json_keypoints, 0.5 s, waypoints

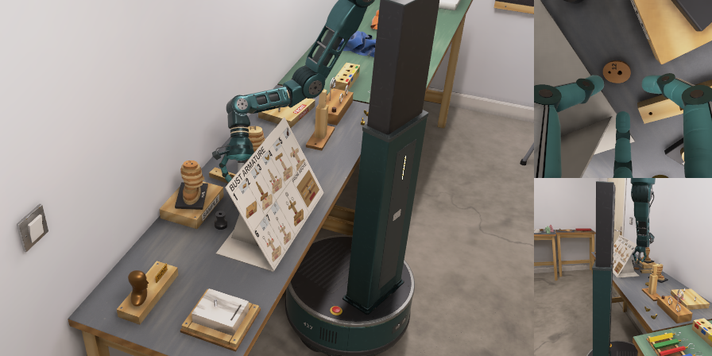R 146 487 82, -4 10 -99, 78 -62 -9, 50, tips 0 -33 153, 29 17 152, -29 17 153. Base. Camera -1177 1752 1409, 56 -59 -58, -73 -69 0
{"arm": {"points": [150.7, 475.0, 201.3, 118.7, 508.9, 85.3, 173.1, 465.4, 78.7], "thumb": [0.0, -33.5, 152.5], "index": [28.8, 16.6, 152.3], "middle": [-28.6, 16.5, 152.8]}, "base": [0.0, 0.0, 0.000]}

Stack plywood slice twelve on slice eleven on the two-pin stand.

{"arm": {"points": [132.9, 500.8, 178.4, 105.3, 522.6, 58.3, 159.6, 477.1, 58.5], "thumb": [0.0, -33.9, 152.5], "index": [29.5, 16.6, 152.3], "middle": [-29.1, 16.9, 152.7]}}
